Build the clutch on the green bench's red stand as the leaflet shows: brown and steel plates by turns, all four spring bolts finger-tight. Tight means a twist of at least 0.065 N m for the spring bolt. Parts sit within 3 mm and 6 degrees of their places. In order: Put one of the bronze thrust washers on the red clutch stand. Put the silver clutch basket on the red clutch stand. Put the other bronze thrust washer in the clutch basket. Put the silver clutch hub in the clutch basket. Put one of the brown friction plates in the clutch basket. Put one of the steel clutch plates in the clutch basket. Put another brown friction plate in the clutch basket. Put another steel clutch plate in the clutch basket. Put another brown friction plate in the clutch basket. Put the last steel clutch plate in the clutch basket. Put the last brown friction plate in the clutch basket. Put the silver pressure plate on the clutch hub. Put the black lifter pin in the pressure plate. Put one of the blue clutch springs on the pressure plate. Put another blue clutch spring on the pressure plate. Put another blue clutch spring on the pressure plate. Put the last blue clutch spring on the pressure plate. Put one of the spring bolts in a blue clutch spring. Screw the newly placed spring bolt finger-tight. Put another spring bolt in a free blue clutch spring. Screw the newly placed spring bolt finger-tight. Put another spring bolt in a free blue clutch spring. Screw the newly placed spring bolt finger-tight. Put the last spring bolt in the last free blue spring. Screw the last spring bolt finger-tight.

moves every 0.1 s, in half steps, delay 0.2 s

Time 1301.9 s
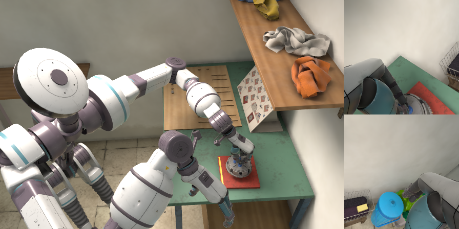C544 R520721378501600500575499434119t521486652i530630654m506630655e425723328 L569803483500600499403501525000t522455652i524430655m509445587e491748595

Lt498487497i504512496
Lt499486497i504513496
Lt499486498
Li501513497
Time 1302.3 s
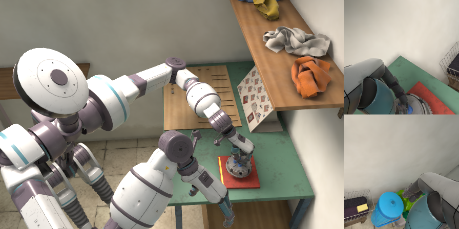C544 R520721378501600500575499434119t521486652i530630654m506630655e425723328 L569803483500600499403501525000t518453653i530431655m509445587e491748595

Lt496498500i502503500
Lt495500500i504500500
Lt495502500i504498500
Lt499504500i502496500
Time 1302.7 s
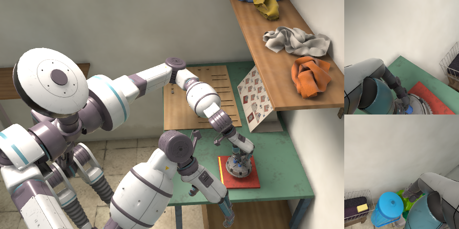C544 R520721378501600500575499434119t521486652i530630654m506630655e425723328 L569803483500600499403501525000t512450653i534434655m509445587e491748595

Lt505507500i496493500
Lt511508500i489492500
Lt513507500i488494500
Lt510502499i492499499
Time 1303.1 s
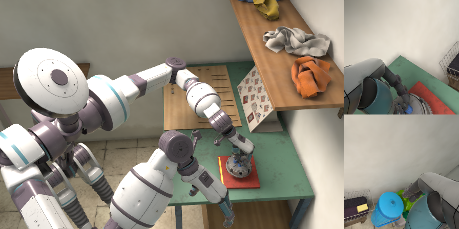C544 R520721378501600500575499434119t521486652i530630654m506630655e425723328 L569803483500600499403501525000t512455653i534429655m509445587e491748595

Lt505494498i497507498
Lt502488497i501512497
Lt501487497i502513497
Lt498490498i502512497
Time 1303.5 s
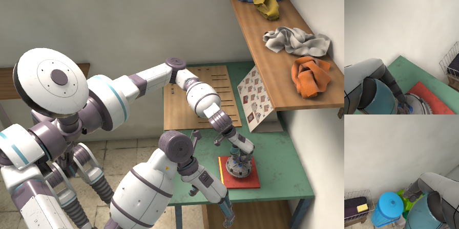C544 R520721378501600500575499434119t521486652i530630654m506630655e425723328 L569803483500600499403501525000t524456652i524428654m509445587e491748595

Lt497490498
L500502500t497489497i503512496
Lt498488497i504512496
Lt498487497i504512496
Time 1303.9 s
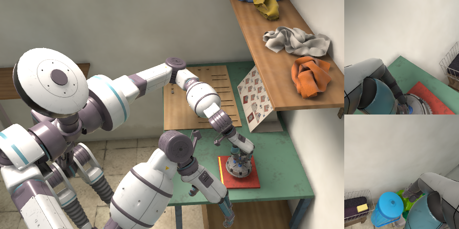C544 R520721378501600500575499434119t521486652i530630654m506630655e425723328 L569803483500600499403501525000t522455653i525429655m509445587e491748595

Li504513496
Lt499486498i503513497
hold
Li500512496
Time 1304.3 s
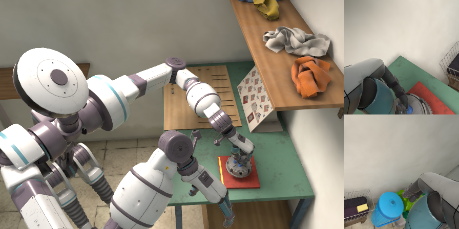C544 R520721378501600500575499434119t521486652i530630654m506630655e425723328 L569803483500600499403501525000t517453653i531431655m509445587e491748595

Lt495499499i503501499
Lt494501499i505499499
Lt496503499i503497500
Lt502506500i498493501
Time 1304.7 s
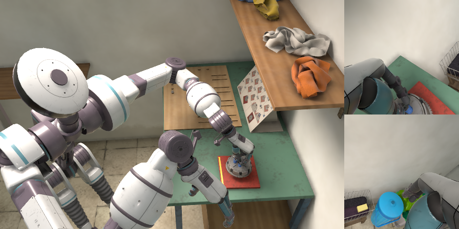C544 R520721378501600500575499434119t521486652i530630654m506630655e425723328 L569803483500600499403501525000t511450653i535435654m509445587e491748595

Lt509508500i492492500
Lt513508500i488493500
Lt511504500i490497500
Lt507497499i495503499
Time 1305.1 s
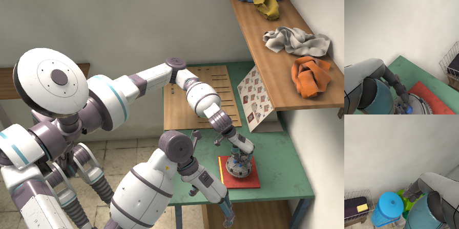C544 R520721378501600500575499434119t521486652i530630654m506630655e425723328 L569803483500600499403501525000t515456652i531427654m509445587e491748595

Lt503490498i500510498
Lt502487497i502514497
Lt499489498
Lt498490498i502511497
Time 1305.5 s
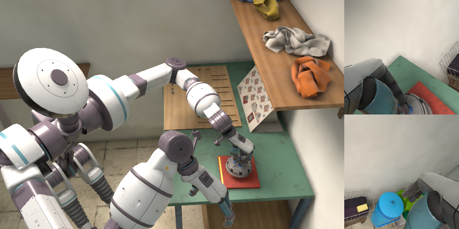C544 R520721378501600500575499434119t521486652i530630654m506630655e425723328 L569803483500600499403501525000t523455652i524429654m509445587e491748595

Lt498489497i503511496
Lt497488497i503512496
Li504512496
Lt498487497
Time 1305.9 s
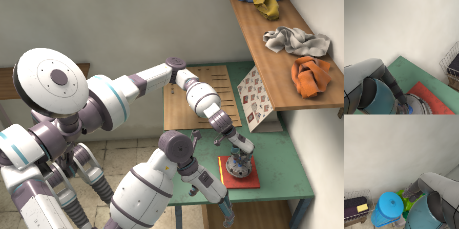C544 R520721378501600500575499434119t521486652i530630654m506630655e425723328 L569803483500600499403501525000t521454653i526430655m509445587e491748595

Lt499486498i503513497
Li502513497
Lt501487498
Lt496498499i503502499
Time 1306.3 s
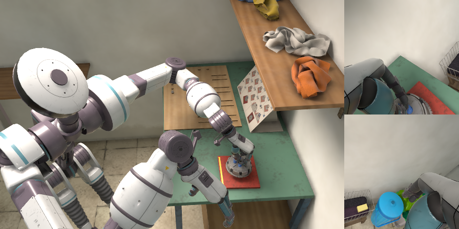C544 R520721378501600500575499434119t521486652i530630654m506630655e425723328 L569803483500600499403501525000t516452653i531432655m509445587e491748595

Lt494500499i505500499
Lt495502499i505498499
L500502500t500505500i501495500
Lt506508500i494492500
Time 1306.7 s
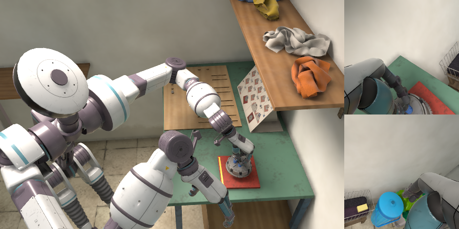C544 R520721378501600500575499434119t521486652i530630654m506630655e425723328 L569803483500600499403501525000t510450653i536434654m509445587e491748595

Lt512508500i488492500
Lt513506500i489495500
Lt509500500i493501500
Lt504493499i498508499
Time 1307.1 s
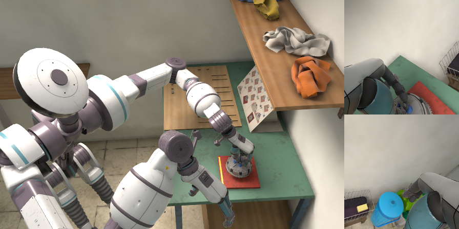C544 R520721378501600500575499434119t521486652i530630654m506630655e425723328 L569804483500600499403501525002t517458653i529425654m509445587e491748595

Lt502487498i501513498
Lt498488497i502513497
Li502512497
Lt498489497
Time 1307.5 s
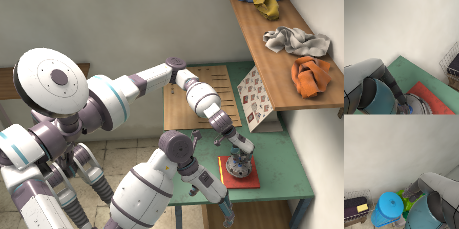C544 R520721378501600500575499434119t521486652i530630654m506630655e425723328 L569803483500600499403501525000t524455653i524429655m509445587e491748595

Lt498489497i503512496
Lt498488497i504512496
Lt498487497i505512496
Lt499486497i504513496
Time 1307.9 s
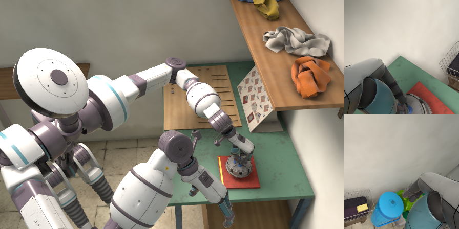C544 R520721378501600500575499434119t521486652i530630654m506630655e425723328 L569803483500600499403501525000t521455653i526430655m509445587e491748595

Lt499486497
Li501513496
Lt496497500i502503500
Lt495499500i504500500
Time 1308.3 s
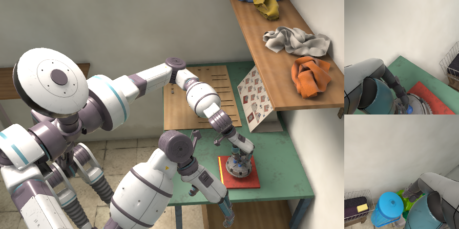C544 R520721378501600500575499434119t521486652i530630654m506630655e425723328 L569803483500600499403501525000t515451653i532433655m509445587e491748595

Lt494501500i504498500
Lt497503500i502497500
Lt504507500i497493500
Lt511508500i491492500
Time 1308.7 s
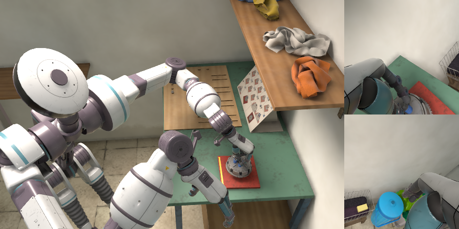C544 R520721378501600500575499434119t521486652i530630654m506630655e425723328 L569804483500600499403501525000t508451653i537433655m509445587e491748595

Lt514507500i488493500
Lt510503500i491498500
Lt506496499i496505499
Lt502489498i500512498
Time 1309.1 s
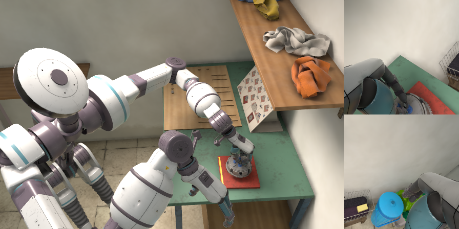C544 R520721378501600500575499434119t521486652i530630654m506630655e425723328 L569804483500600499403501525004t522459653i525425655m509445587e491748595

Lt502487497i502514497
Lt498489497i502512497
hold
Lt497489497i503512496
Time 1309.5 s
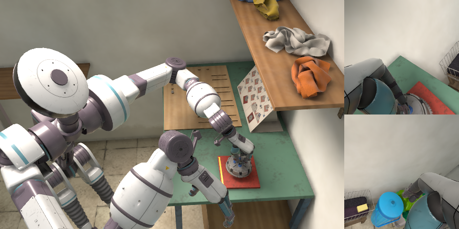C544 R520721378501600500575499434119t521486652i530630654m506630655e425723328 L569803483500600499403501525000t523455653i524429655m509445587e491748595

Lt498488497i504512496
Lt498487497i504512496
Lt498487497i503513496
Lt499486497i503513496
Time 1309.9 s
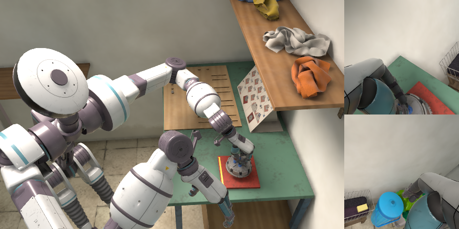C544 R520721378501600500575499434119t521486652i530630654m506630655e425723328 L569803483500600499403501525000t520454653i527430655m509445587e491748595

hold
Li501513496
Lt496498500i503501500
Lt494501500i505499500
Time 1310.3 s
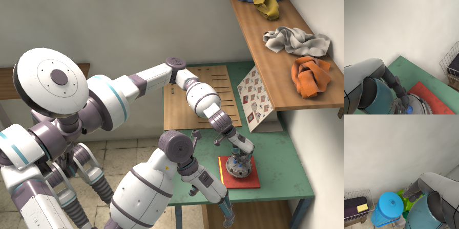C544 R520721378501600500575499434119t521486652i530630654m506630655e425723328 L569803483500600499403501525000t514451653i533433655m509445587e491748595

Lt495502500i503497500
Lt500505500i499494500
Lt508508500i493492500
Lt513508500i488493500
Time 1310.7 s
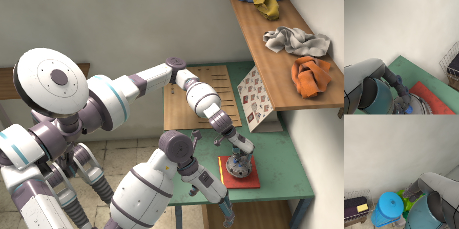C544 R520721378501600500575499434119t521486652i530630654m506630655e425723328 L569804483500600499403501525000t508451653i537433654m509445587e491748595

L500500500t512505500i489496500
Lt508499499i494502499
Lt503491498i499509498
Lt502487497i502513497
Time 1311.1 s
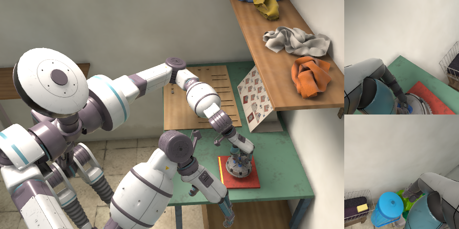C544 R520721378501600500575499434119t521486652i530630654m506630655e425723328 L569804483500600499403501525004t522459653i525425654m509445587e491748595

Lt498489498i502513498
Li502512497
Lt497489497
Li503512496
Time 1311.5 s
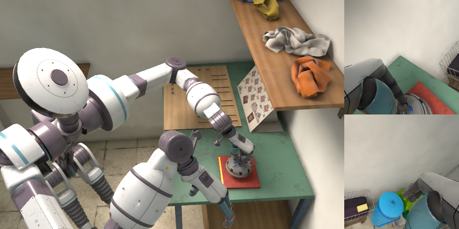C544 R520721378501600500575499434119t521486652i530630654m506630655e425723328 L569803483500600499403501525000t523455653i524430655m509445587e491748595

Lt498488497i504512496
Lt498487497i505512496
Lt498486497i504513496
Lt499486497
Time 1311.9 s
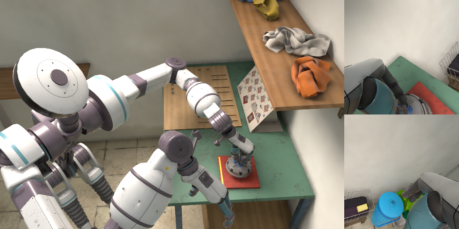C544 R520721378501600500575499434119t521486652i530630654m506630655e425723328 L569803483500600499403501525000t519454653i527430655m509445587e491748595

Lt501487498i500513497
Lt496498500i502502500
Lt495500500i505500500
Lt495501499i505499499
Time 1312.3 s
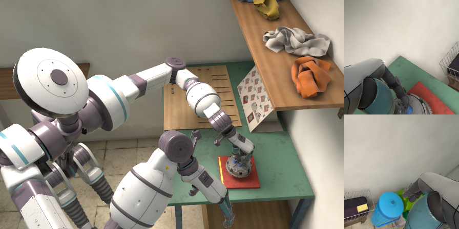C544 R520721378501600500575499434119t521486652i530630654m506630655e425723328 L569803483500600498403501525000t513451653i533434655m509445587e491748595

Lt499504500i502496500
Lt505507500i496493500
Lt511509500i489492500
Lt513507500i488494500
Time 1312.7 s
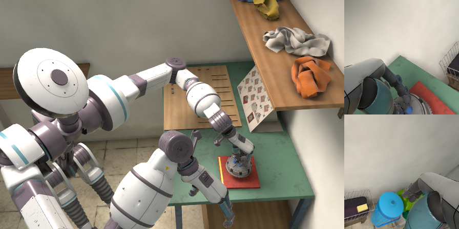C544 R520721378501600500575499434119t521486652i530630654m506630655e425723328 L569804483500600499403501525000t509453653i537432655m509445587e491748595

Lt510502500i492499500
Lt505494499i497506499
Lt502487497i501512497
Lt501487497i502514497
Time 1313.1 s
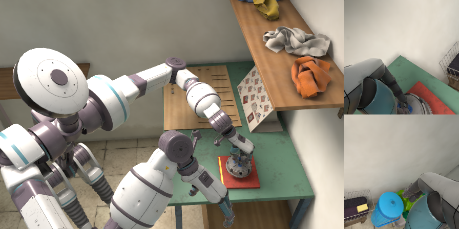C544 R520721378501600500575499434119t521486652i530630654m506630655e425723328 L569804483500600499403501525004t523459653i524425655m509445587e491748595

Lt498489498i502512497
hold
Lt497489497i503512496
Lt498488497i504512496
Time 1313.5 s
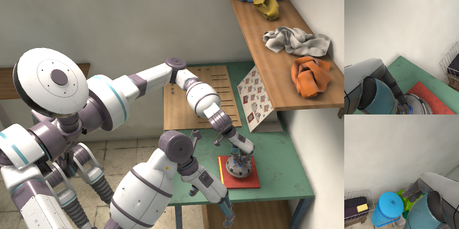C544 R520721378501600500575499434119t521486652i530630654m506630655e425723328 L569803483500600499403501525000t523455653i524429655m509445587e491748595

Lt497487497i504513496
Lt498487497i503513496
Lt499486497i503513496
Li502513496
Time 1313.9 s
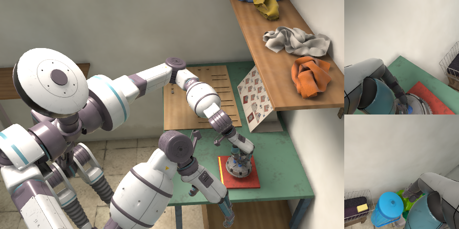C544 R520721378501600500575499434119t521486652i530630654m506630655e425723328 L569803483500600499403501525000t518454653i529431655m509445587e491748595

Lt502487497
Lt495499500i503501500
Lt494501500i505499500
Lt496503500i503497500
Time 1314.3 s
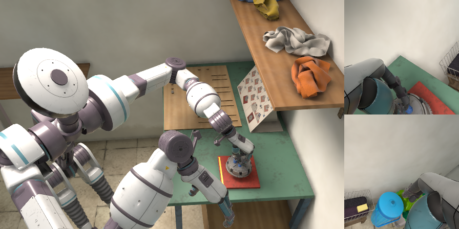C544 R520721378501600500575499434119t521486652i530630654m506630655e425723328 L569803483500600499403501525000t513450653i533434655m509445587e491748595

Lt502506500i498494500
Lt509508500i492492500
L500500500t513508500i488493500
Lt511504500i490497500
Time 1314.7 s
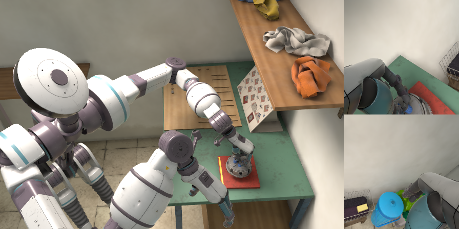C544 R520721378501600500575499434119t521486652i530630654m506630655e425723328 L569804483500600499403501525000t510454653i535430655m509445587e491748595

Lt507497499i495503499
Lt503490498i500510498
Lt502487497i502514497
Lt499489497
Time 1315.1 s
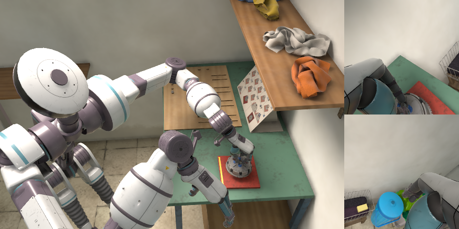C544 R520721378501600500575499434119t521486652i530630654m506630655e425723328 L569804483500600499403501525001t523457652i524427654m509445587e491748595

Lt498490497i502512497
Lt498489497i503512496
Lt498488497
Lt498487497i504512496
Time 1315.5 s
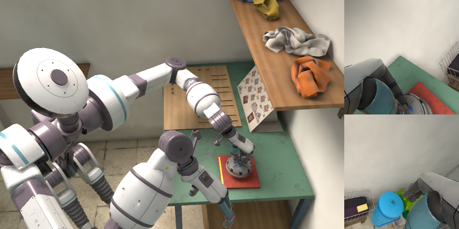C544 R520721378501600500575499434119t521486652i530630654m506630655e425723328 L569803483500600499403501525000t522455652i525430655m509445587e491748595

Lt498487497i504512496
Lt499486497i504513496
Lt500486497
Lt501487498i500513497
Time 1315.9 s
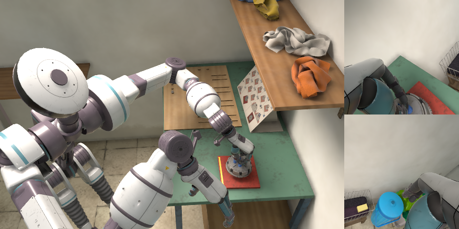C544 R520721378501600500575499434119t521486652i530630654m506630655e425723328 L569803483500600499403501525000t517453653i530431655m509445587e491748595

Lt496498500i502502500
Lt494500500i504500500
Lt495501499i505498499
Lt500505500i501495500
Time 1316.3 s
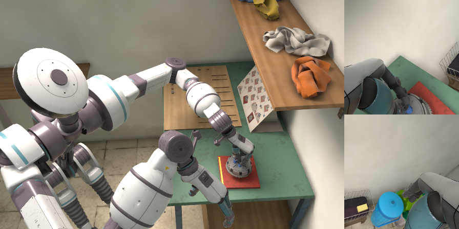C544 R520721378501600500575499434119t521486652i530630654m506630655e425723328 L569803483500600499403501525000t512450653i534434655m509445587e491748595

Lt506508500i494492500
Lt512509500i488492500
Lt513506500i489495500
Lt509500499i494501499
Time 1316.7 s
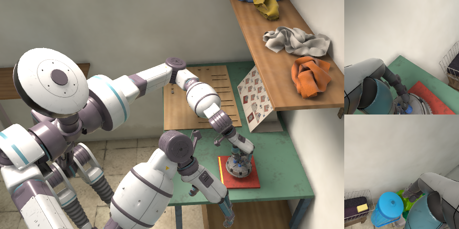C544 R520721378501600500575499434119t521486652i530630654m506630655e425723328 L569804483500600499403501525000t513456653i533428655m509445587e491748595

Lt504492499i498508499
Lt502487497i501513497
Lt499488497i502513497
Lt498490497
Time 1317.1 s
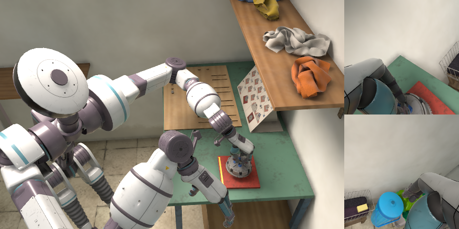C544 R520721378501600500575499434119t521486652i530630654m506630655e425723328 L569804483500600499403501525000t523456652i524428654m509445587e491748595

Lt497489497
Li503512496
Lt498488497i504512496
Lt498487497
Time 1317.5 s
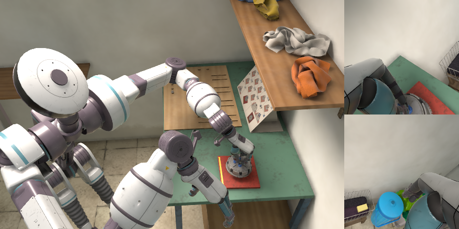C544 R520721378501600500575499434119t521486652i530630654m506630655e425723328 L569803483500600499403501525000t521455652i525429655m509445587e491748595

Lt498487498i503513497
Lt499486498i502513497
hold
Lt496497499i503503499
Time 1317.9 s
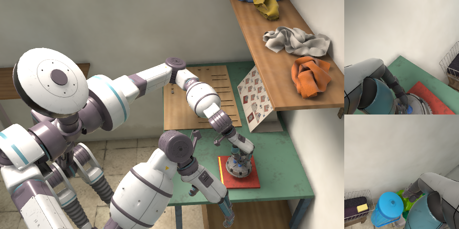C544 R520721378501600500575499434119t521486652i530630654m506630655e425723328 L569803483500600498403501525000t516453653i530431655m509445587e491748595

Lt495499499i504501499
Lt494501499i505499499
Lt498503500i503497500
Lt503507500i497493500
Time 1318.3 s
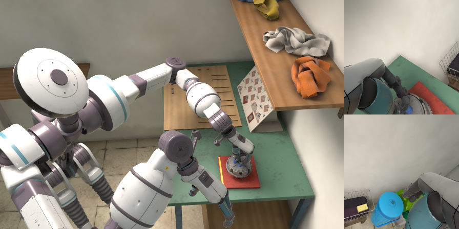C544 R520721378501600500575499434119t521486652i530630654m506630655e425723328 L569804483500600499403501525000t510450652i535434655m509445587e491748595

L500500500t511509500i491492500
Lt514508500i488494500
Lt511503500i491498500
Lt506495499i496505499
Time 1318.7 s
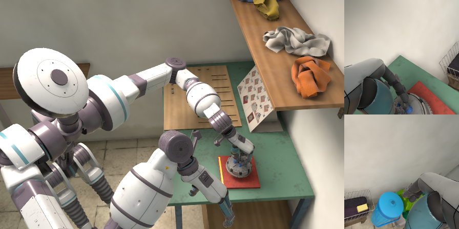C544 R520721378501600500575499434119t521486652i530630654m506630655e425723328 L569804483500600499403501525001t515457652i531426654m509445587e491748595

Lt502489498i500511498
Lt501487497i502514497
Lt498489498
Li502512497
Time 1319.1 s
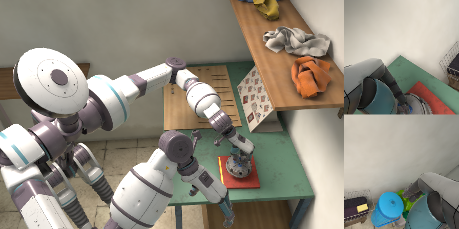C544 R520721378501600500575499434119t521486652i530630654m506630655e425723328 L569804483500600499403501525000t524455652i524428654m509445587e491748595

Lt498489497i503512496
Lt498489497
Lt498488497i504512496
Lt498487497i504512496
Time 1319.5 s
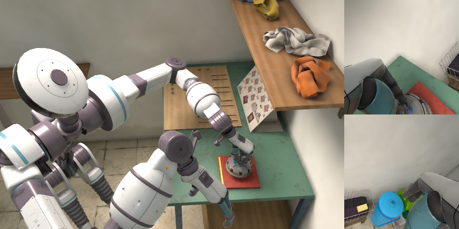C544 R520721378501600500575499434119t521486652i530630654m506630655e425723328 L569803483500600499403501525000t521455653i526430655m509445587e491748595

Lt498486497i503513496
Li502513496
hold
Lt496499500i503501500
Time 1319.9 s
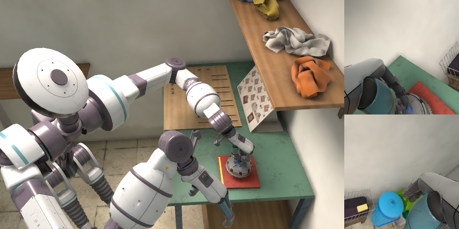C544 R520721378501600500575499434119t521486652i530630654m506630655e425723328 L569803483500600499403501525000t515452653i531432655m509445587e491748595

Lt495502500i505498500
Lt496503500i504497500
Lt501506500i499495500
Lt507507500i492493500
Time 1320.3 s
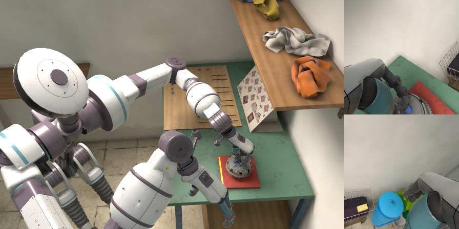C544 R520721378501600500575499434119t521486652i530630654m506630655e425723328 L569804483500600499403501525000t510451652i536433655m509445587e491748595

Lt512507500i488493500
Lt512504500i490496500
Lt508498499i495502499
Lt504491498i500509498
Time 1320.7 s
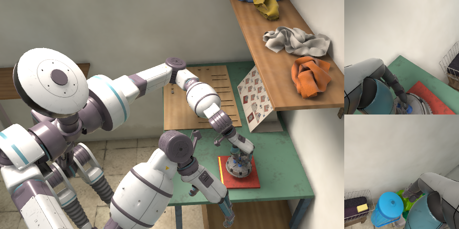C544 R520721378501600500575499434119t521486652i530630654m506630655e425723328 L569804483500600499403501525003t518459653i527425655m509445587e491748595

Lt501487497i501514497
Lt498489498i502513498
hold
Li502511497
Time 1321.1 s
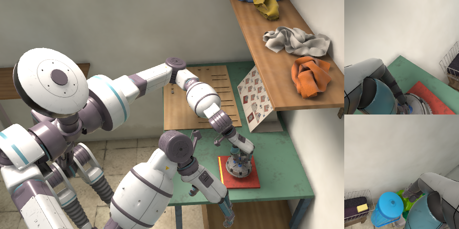C544 R520721378501600500575499434119t521486652i530630654m506630655e425723328 L569804483500600499403501525000t524455652i524429654m509445587e491748595

Lt499490497i502511496
hold
Lt499489497i502511496
Li502511496
